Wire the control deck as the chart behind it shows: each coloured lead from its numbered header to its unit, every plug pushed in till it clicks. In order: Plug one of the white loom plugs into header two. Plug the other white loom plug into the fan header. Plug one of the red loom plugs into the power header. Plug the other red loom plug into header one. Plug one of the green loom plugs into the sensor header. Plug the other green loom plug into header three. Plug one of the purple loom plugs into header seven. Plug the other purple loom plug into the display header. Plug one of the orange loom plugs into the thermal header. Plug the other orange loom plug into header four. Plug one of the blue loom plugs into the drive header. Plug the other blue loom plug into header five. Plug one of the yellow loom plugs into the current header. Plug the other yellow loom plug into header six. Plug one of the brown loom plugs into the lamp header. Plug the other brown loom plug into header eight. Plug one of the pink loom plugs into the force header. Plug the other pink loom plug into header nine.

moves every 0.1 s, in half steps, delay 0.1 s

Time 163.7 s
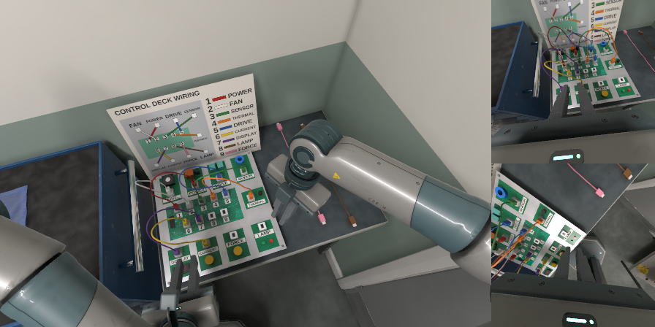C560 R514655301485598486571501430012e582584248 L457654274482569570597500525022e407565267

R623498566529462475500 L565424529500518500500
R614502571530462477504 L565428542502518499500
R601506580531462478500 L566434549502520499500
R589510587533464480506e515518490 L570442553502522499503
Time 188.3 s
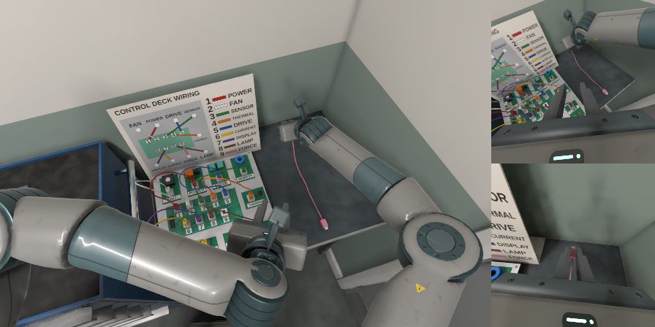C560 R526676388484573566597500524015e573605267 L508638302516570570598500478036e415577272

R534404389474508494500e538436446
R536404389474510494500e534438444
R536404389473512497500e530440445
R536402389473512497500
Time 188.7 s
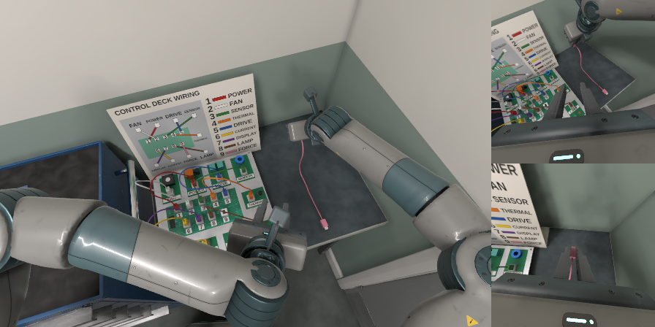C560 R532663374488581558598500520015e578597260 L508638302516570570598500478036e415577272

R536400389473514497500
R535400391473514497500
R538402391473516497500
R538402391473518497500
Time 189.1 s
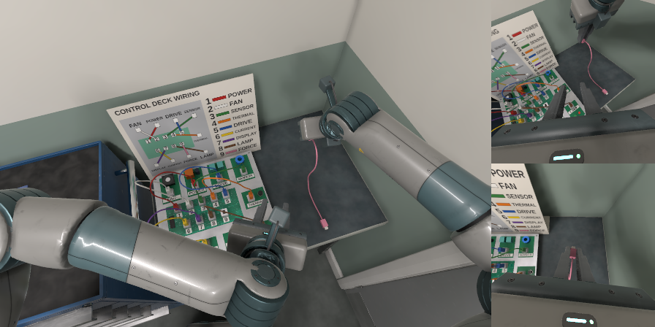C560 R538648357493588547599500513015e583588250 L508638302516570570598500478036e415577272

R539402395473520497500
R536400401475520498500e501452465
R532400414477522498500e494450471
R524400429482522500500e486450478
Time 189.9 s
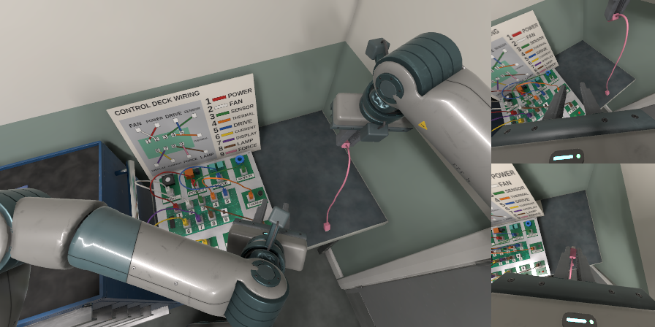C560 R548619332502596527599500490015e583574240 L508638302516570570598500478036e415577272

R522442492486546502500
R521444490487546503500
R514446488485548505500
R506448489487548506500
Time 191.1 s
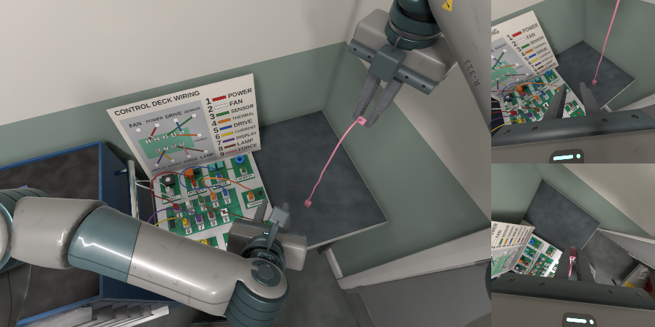C560 R549596329502600502565500424015e563561250 L508638302516570570598500478036e415577272

R451468487492548512500
R453470485493548514500
R453474482493548514500
R457476481495548515500
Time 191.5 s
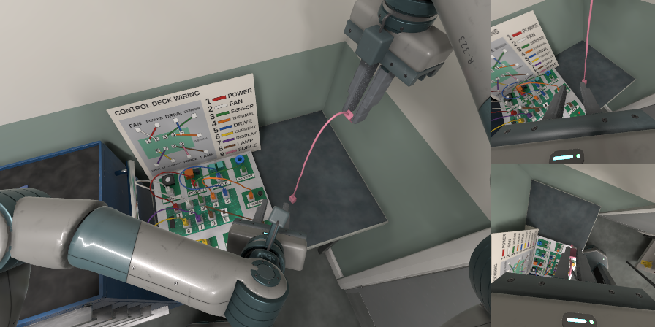C560 R542591328495600498543500410015e558558252 L508638302516570570598500478036e415577272

R460478479496546517500
R463478476496546517500
R468482472497548515500
R473484468499548517500
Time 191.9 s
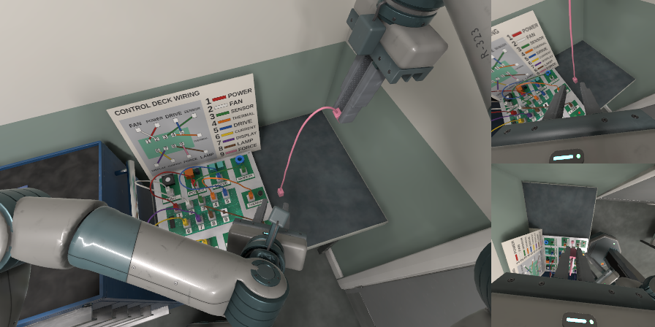C560 R536588325486599498519500402015e558557250 L508638302516570570598500478036e415577272

R478486469500546516500
R482488470500540516500
R486490475500534513500
R489494481499526508500e520498475
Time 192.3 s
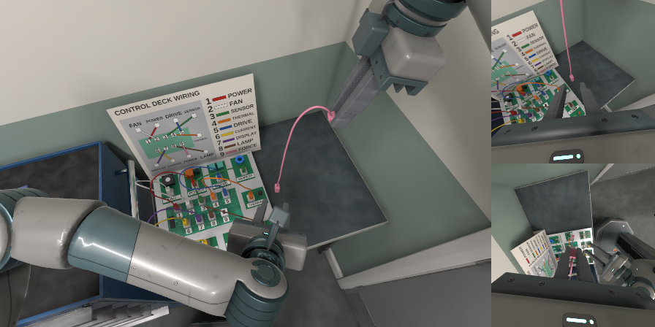C560 R532586321478598502493500400015e564556244 L508638302516570570598500478036e415577272

R493494485500518506500
hold
hold
hold
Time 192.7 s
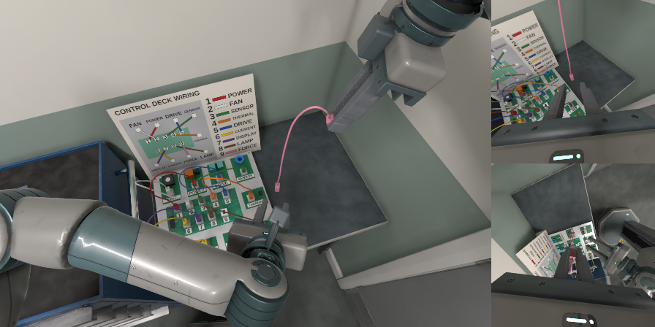C560 R531586318475597505481500402015e567555240 L508638302516570570598500478036e415577272

R497498497
hold
hold
hold
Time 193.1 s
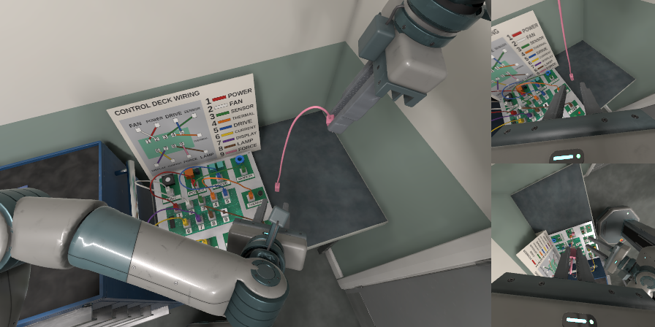C560 R531586318474597505481500402015e567555240 L508638302516570570598500478036e415577272

hold
R496496495
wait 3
R502498496 L498514507
R506498495 L499532517
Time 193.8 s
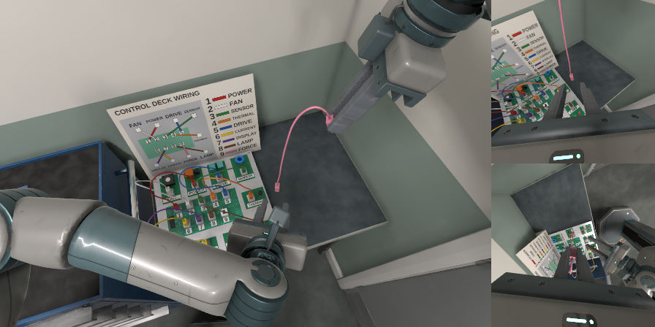C560 R531585318474597505481500402015e567555239 L508638302516570570598500478036e415577272

R510498494 L500560534
R510498494 L501576544
L501574541500502500500
L499560533
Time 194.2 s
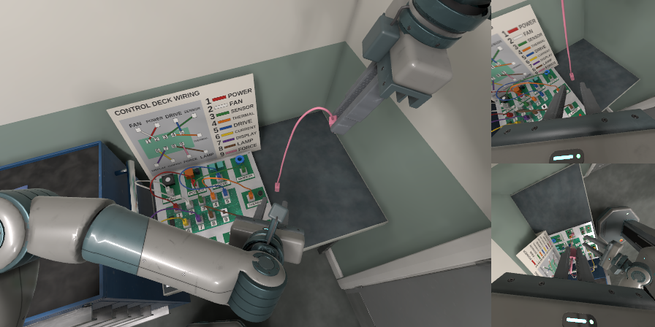C560 R533585318474597505481500402015e568556239 L508646306516570570598500478036e415582274

R499498496 L499536517
hold
L498504501
hold
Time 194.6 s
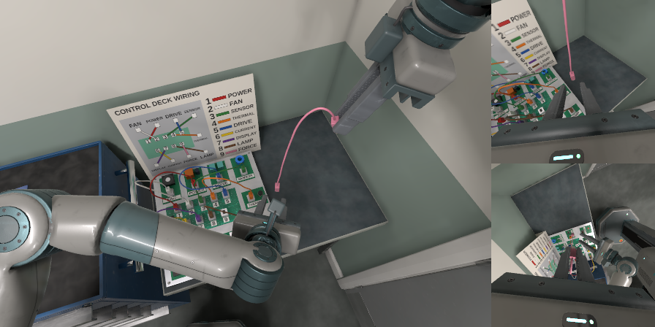C560 R533585317474597505481500402015e568556239 L508654311516570570597500477036e415587276

hold
hold
hold
L502502511
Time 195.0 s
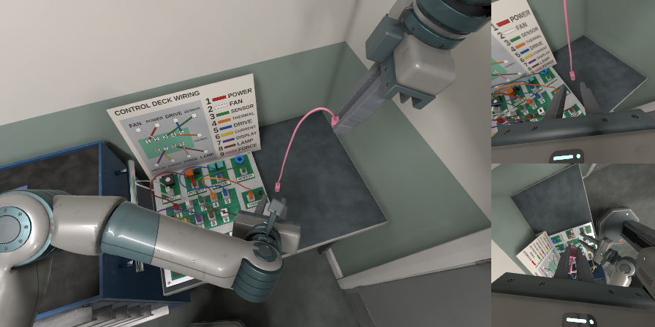C560 R533586317474597505481500402015e568556239 L509654311516570570597500477036e415588276

L504508526
L508514543
L512516550
L512514548503500500500
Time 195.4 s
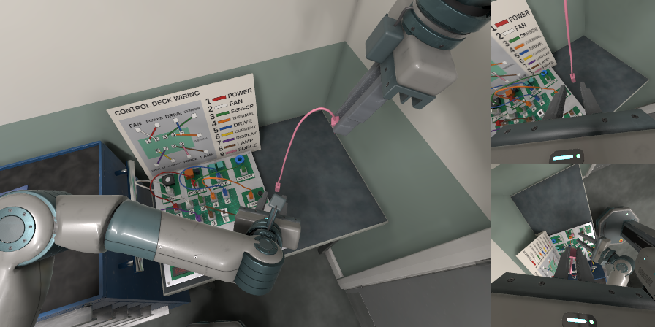C560 R533586317474597505481500402015e568556239 L510656315516570570597500477036e416590277

L509510537
hold
hold
hold
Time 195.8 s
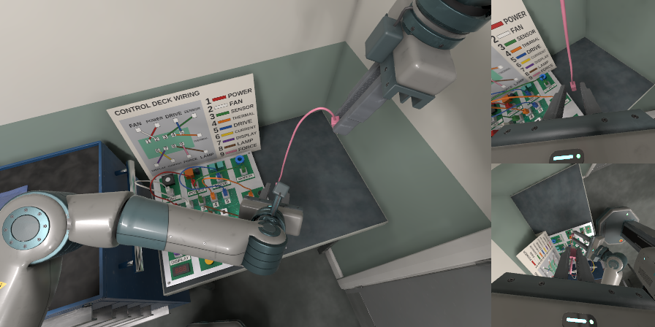C560 R533586317474597505481500402015e568556239 L511657321516569570597500477036e417592277

hold
L499498498500498500464
hold
hold
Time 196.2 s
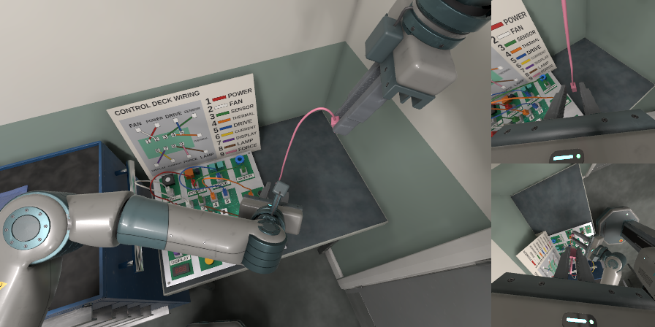C560 R533586317474597505481500402015e568556239 L511657321516569570597500477018e417593278

hold
hold
hold
R492508491501496502500 L494480481500498500500e505484493
R488522484502494506500 L491462463500492500500e507468486
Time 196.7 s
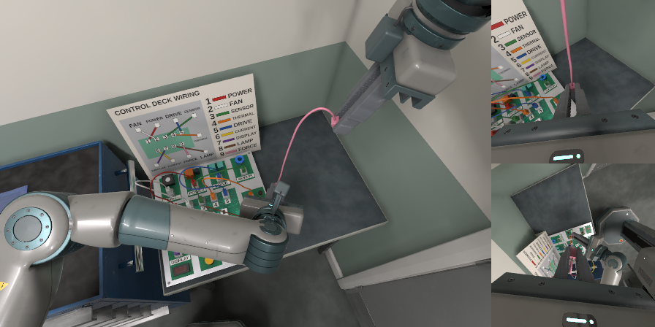C560 R533586317474597505481500402015e568556239 L511658321515569570598500478011e418593277

R482540473504488510500 L488434437500486500500e513448475
R478556466503484516500 L482414415500480500500
R476566460502482517500 L475404400498476501500
R473570460502480517500 L462408392498472501500
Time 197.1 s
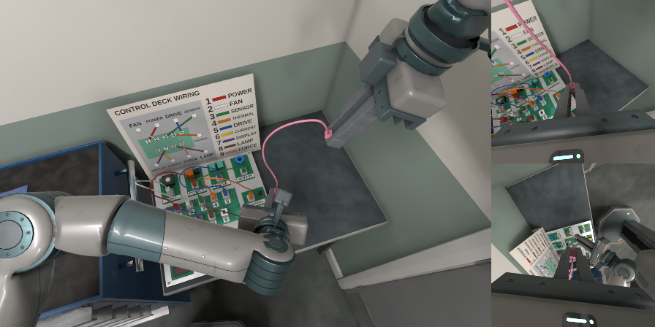C560 R531592314469595504487500401015e574559236 L509648312511569572599500485011e419586274

R470572460500480518500 L440434391498464501500
R470572460500480518500 L418464396498458501500
R472572458500480518500 L399506410498456501500e505460475
R472572458500480518500e545556485 L389542432498456501500e497466481
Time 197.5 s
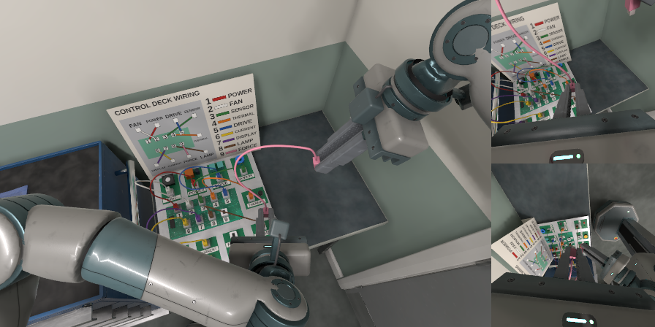C560 R527604308460592501498500400015e583568233 L501638296498570572600500504011e421576269

R472572458500480518500 L389574466498462501500e489490499
R472572458499480520500 L394594497497466500500e482520519
R470572460499480520500 L410608530497474500500
R472574461497480518500 L426612556497482500500
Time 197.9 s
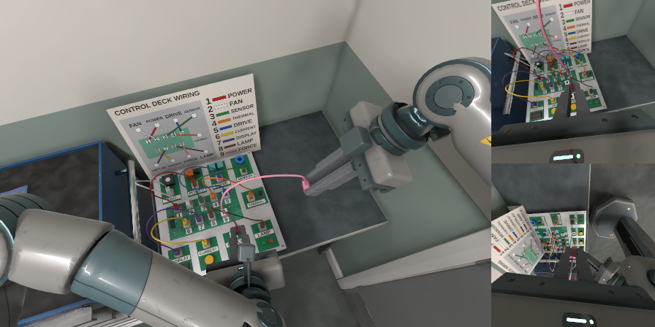C560 R523616302451587496509500400015e590577230 L484649291484570570597500523011e420573268

R473572460497480518500 L443612575
R473572460497480518500 L454608587e468584549
R473570457497480518500 L460606595500498500500e465590549
R473568460496480517500 L465602594
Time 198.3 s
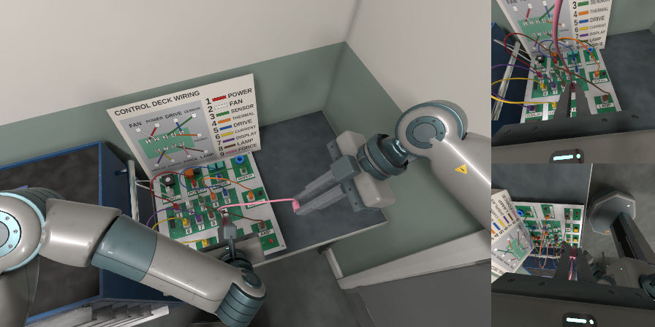C560 R519628296444582489520500402015e595586229 L476667303479570568596500529011e415583274

R477558464496484514500 L472582577
R482544473498488510500 L480558554
R489526481500492506500 L489530530
hold
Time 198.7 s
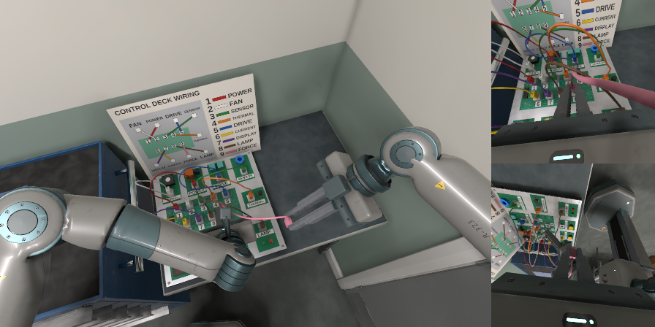C560 R516637291439577482528500404015e598592229 L471680315479570568596500530011e410594280

L497504503
hold
R497498500
hold
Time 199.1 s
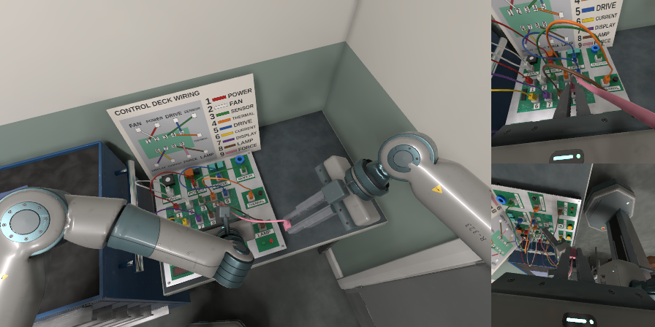C560 R515638290439577482529501404015e599594229 L471681316479570568596500529011e409596281

hold
L500506497
L500516497
L500522497
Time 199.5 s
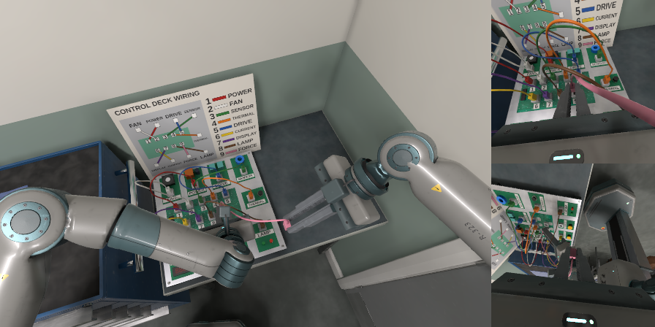C560 R515638290439577482529501404015e599594229 L471681316479570568596500529011e409596281

L500522497
L499520498
L499518498
L499516498
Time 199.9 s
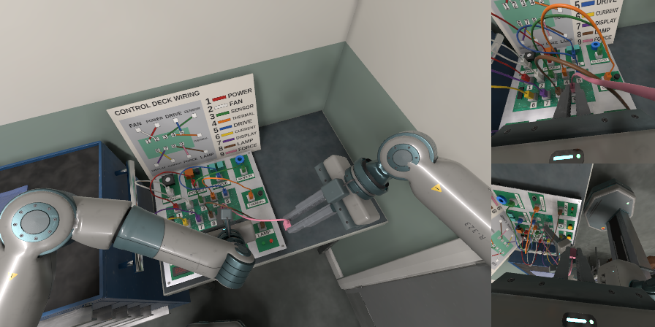C560 R515638290439577482529500404015e599594229 L471685316479570568596500529011e410598281

L499516498
L499518498
L497520497
hold
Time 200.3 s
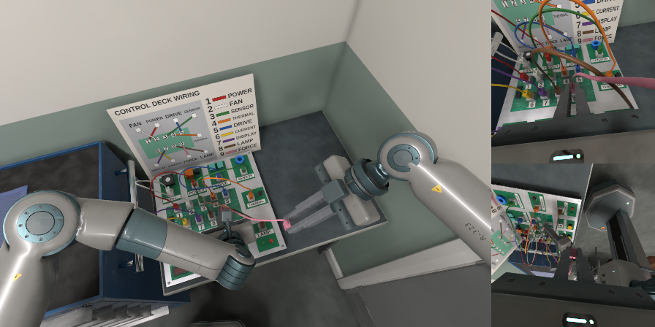C560 R515638290439577482529501404015e599593229 L471687316479570569596500529011e411600281

R499498498
hold
hold
L500504497497500500514
L500500497497500500511
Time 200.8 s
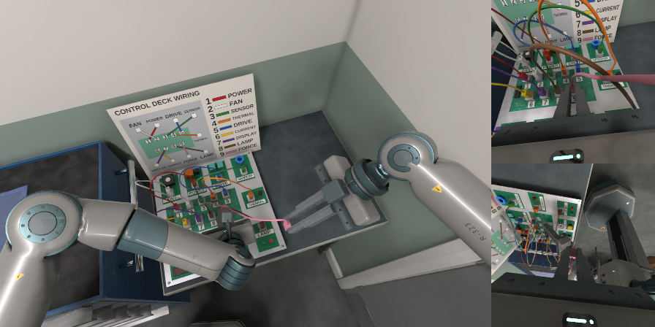C560 R515638290439577482529501404015e599594229 L471688316479570569596500529021e411601282

L499494498
R497500497 L499484496
R489514494 L503472485
R478536490 L508458467
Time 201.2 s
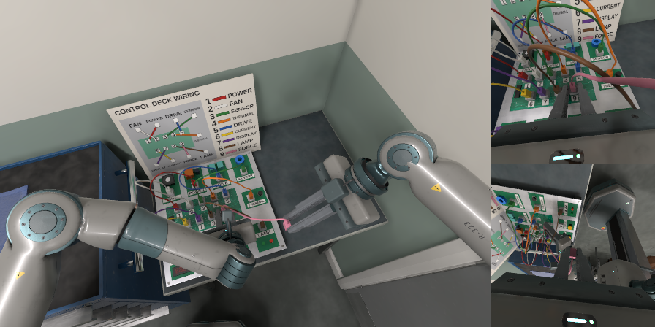C560 R515638290439577481529500404015e599594229 L471687316479570568596500530022e411601281

R461566486 L515440444e518460484
R447590482e500536521 L521424426e527446476
R439606481 L523412414
R435612480 L524406408
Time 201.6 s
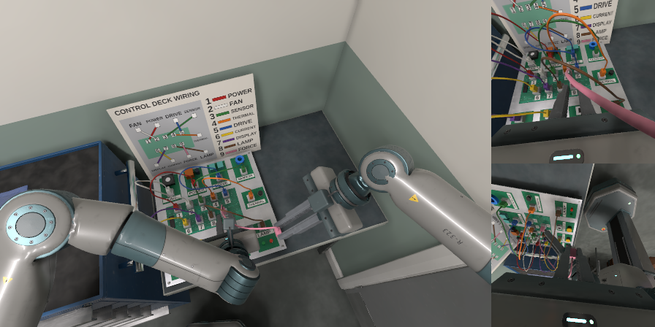C560 R509649289439577481530500405015e599596231 L474678307479570568596500529022e413595280

R433614484 L525402407
R429612488 L524400408
R425610502 L524398411e535420451
R419602517 L522394415e533404440
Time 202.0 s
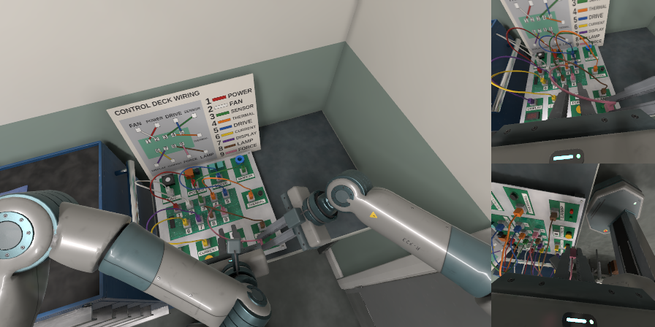C560 R499667286439577481530500405015e597601236 L479663293479570568596500529022e418585275

R415582542 L521390421e528398434
R415558563500502500500 L520386425e521390421
R429536564 L518384429e513398423
R447520551 L516384436e506416434
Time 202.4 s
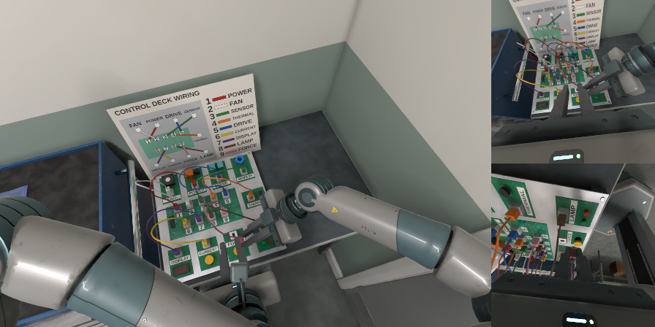C560 R486680293439577481530499405015e589603249 L482646281479570568596500529022e422569265

R470508529 L514400446e501454462
L510424460e500476482
L505454475
R497498503 L501476489
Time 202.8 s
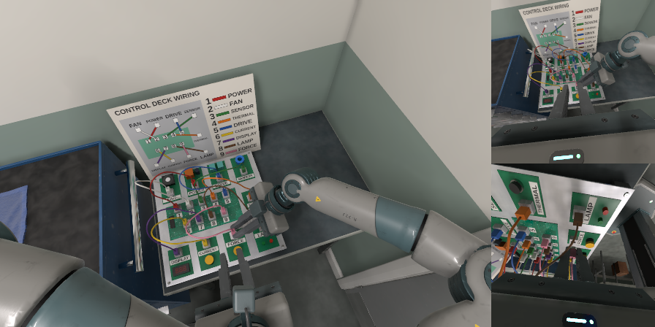C560 R482682298439577481529500404015e583604257 L485631273479570568596500529022e423559256

hold
hold
hold
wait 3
R500498500
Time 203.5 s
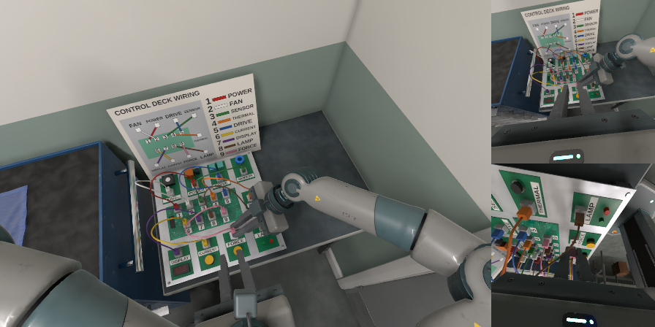C560 R481682298439577481529500404015e583604257 L485629273479570568596500530022e423558256

hold
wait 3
R496506495
R496516493
R496522493
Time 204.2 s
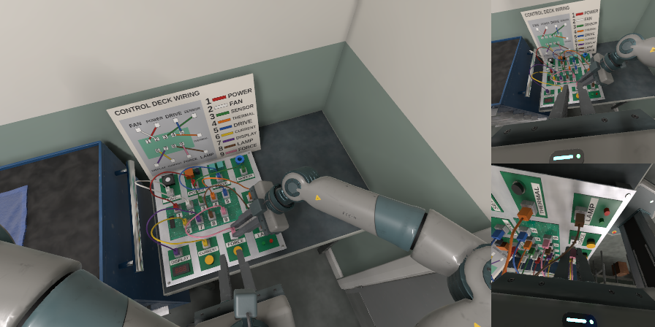C560 R482682299439577481529500404015e583604257 L485629273479570568596500530022e423558256

R498522494
R497520497
R499518498
R499518498
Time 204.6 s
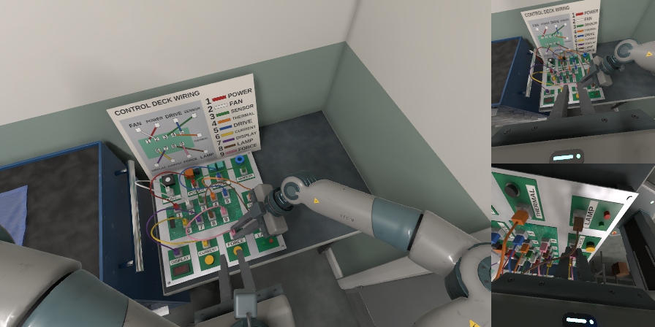C560 R481685298439577481529500404015e583605258 L485629273479570568596500530022e423558256

R499516498
R502520499
R500520497
R500520497
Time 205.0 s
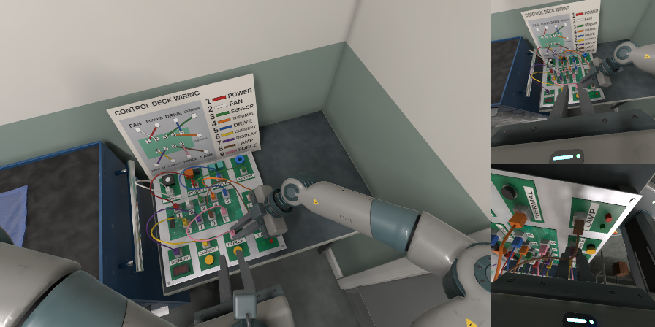C560 R481687298438576481529500404015e583607258 L485629272479570568596500530022e423558256

hold
hold
hold
hold
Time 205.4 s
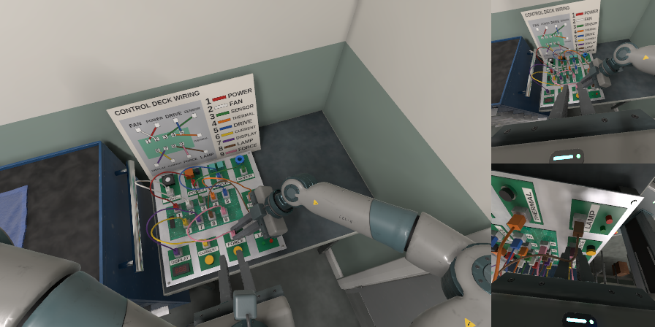C560 R481688298438576481529500404015e583607258 L485629272479570568596500530022e423558256

R500508497500500497514 L497498500500500500516
R500502497500500497511 L497498500500500500540
R499494498 L499498498500500500531
R502482499 L496496495500500500518
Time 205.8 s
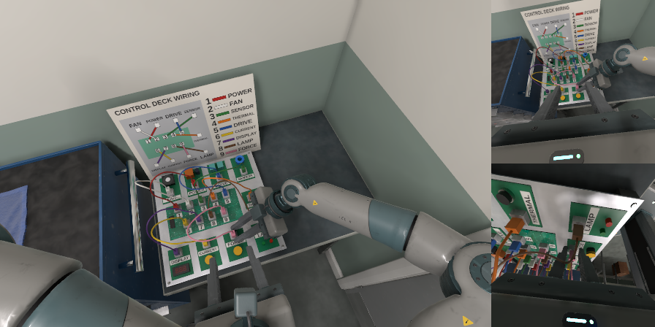C560 R481689298438576481529500404026e583608258 L485630273479570568596500530068e423558256

R513470500e503484492
R528456502
R551432495 L499500498
R569412482
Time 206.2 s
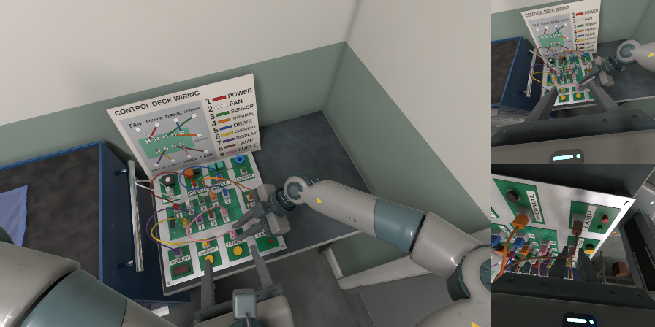C560 R484685298438577481529500404026e584606257 L485629273479570568596500530080e423558256

R581400465
R584394454500498500505 L499498496
R583392447
R580390446499498498519
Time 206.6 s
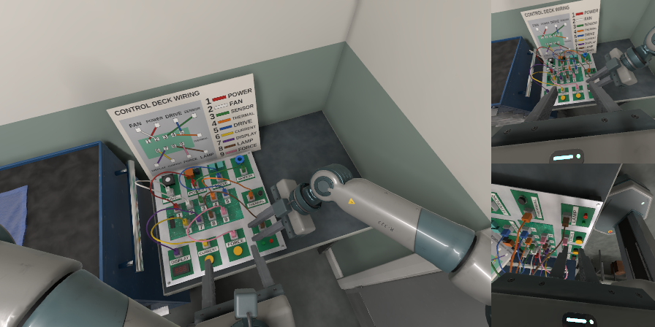C560 R498667293438576482529501404031e594602242 L485629272479570568596500530080e423558256

R577384455e541486419
R571378465499500498525e529482435
R562370480e516476454
R552368492500498500510e503470473
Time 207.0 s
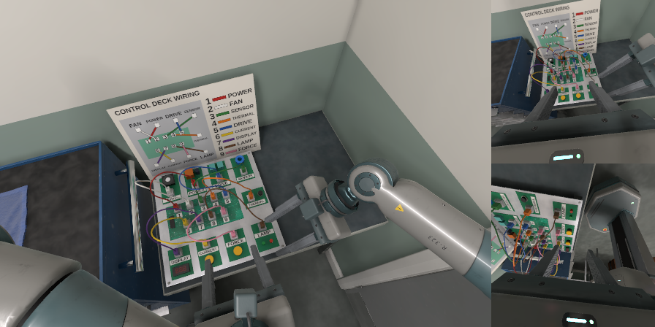C560 R509652288438577482529501404070e599600232 L485629273479570568596500530080e423558256

R538386499
R527412501
R514446501
hold
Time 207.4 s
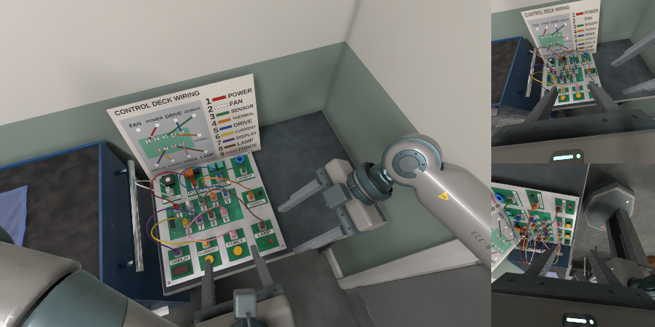C560 R515635287438577482529501404080e600596228 L485629273479570568596500530080e423558256

hold
R499494498
hold
hold
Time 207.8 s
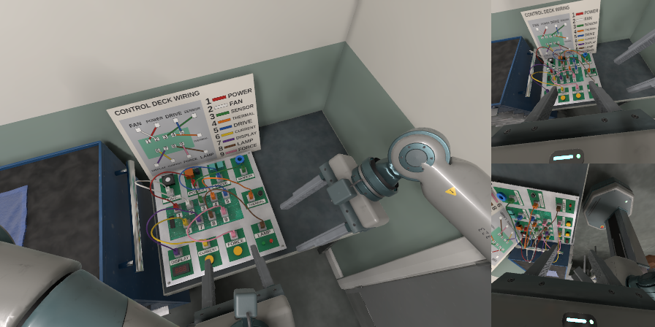C560 R516633288439577481530500404080e600595228 L485629273479570568596500530080e423558256

hold
hold
hold
hold
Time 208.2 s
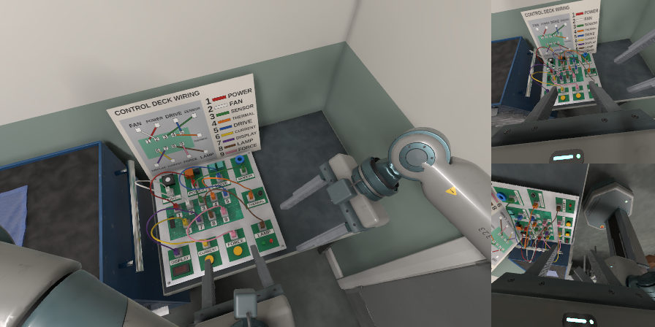C560 R516633288439577481530500404080e599595228 L485629273479570568596500530080e423558256

hold
hold
hold
hold
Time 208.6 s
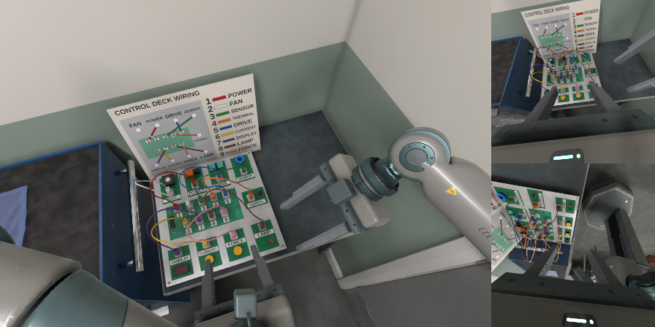C560 R516633288439577481530500404080e599595228 L485629273479570568596500530080e423558256

done
